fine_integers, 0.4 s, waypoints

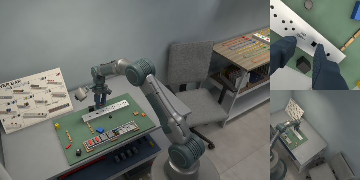R 653 126 891, -7 16 -98, -31 93 18, 34. Base. Camera -285 532 1862, 62 -46 -64, -59 -81 1
65314,12618,89090,4922,-30520,-2690,3402,0,0,0

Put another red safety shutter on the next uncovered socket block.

72390,8531,86288,-940,-31332,-3035,3402,18,-25,-1
